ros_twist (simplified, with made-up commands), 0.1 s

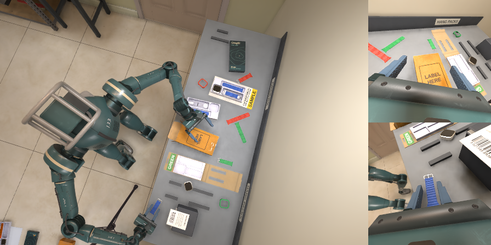R 550 -174 24, -6 76 -64, 100 8 0, 36. L 515 322 143, 82 -12 -57, -14 -99 0, 110. Base. Camera 520 139 1243, -11 15 -98, 80 60 0

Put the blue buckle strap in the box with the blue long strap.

right_twist: {linear: {x: -0.001, y: 0.006, z: -0.032}, angular: {x: 0.00, y: 0.00, z: 0.00}}
right_gripper: {position: 0.036}
left_twist: {linear: {x: 0.000, y: 0.000, z: 0.000}, angular: {x: 0.00, y: 0.00, z: 0.00}}
left_gripper: {position: 0.110}
cmd_vel: {linear: {x: 0.000, y: 0.000}, angular: {z: 0.00}}
